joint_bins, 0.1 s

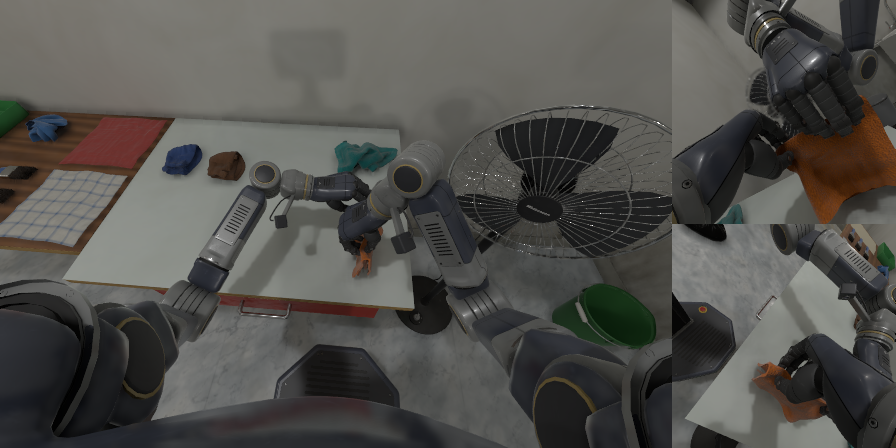R joints 10 37 -41 108 48 -116 -34, 361 -33 939, 0 -27 -96, -2 96 -27, 4, tips 16 40 123, 21 58 125, 4 59 125, -13 55 122, -27 56 109. L joints 31 32 -50 82 97 -71 -73, 465 -29 939, 3 -65 -76, -4 75 -66, 5, tips 17 -41 122, 22 -61 126, 4 -60 125, -13 -54 121, -28 -56 110. Torso joints 583. Base. Head 5 57. Camera 103 7 1431, 54 5 -84, 9 -100 0

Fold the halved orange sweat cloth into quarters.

130 132 122 127 131 129 131 0 128 128 128 128 128 128 128 128 128 128 128 128 128 128 128 127 125 130 125 133 128 121 0 128 128 128 128 128 128 128 128 128 128 128 128 128 128 128 128 128 128 128 128 128
